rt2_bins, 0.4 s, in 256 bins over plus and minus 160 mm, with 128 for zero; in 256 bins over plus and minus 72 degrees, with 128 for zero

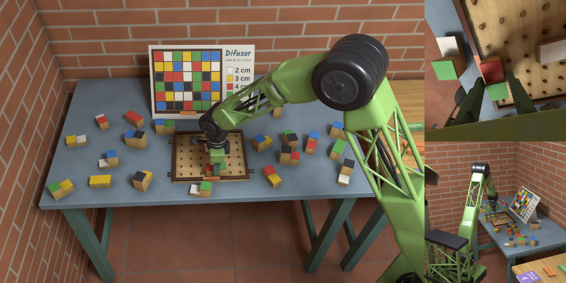R 792 173 45, 0 0 -100, 78 -63 0, 43. Base. Camera 219 709 1074, 49 -44 -75, -66 -75 1

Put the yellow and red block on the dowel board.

0 83 85 157 128 128 84 138 128 128 128
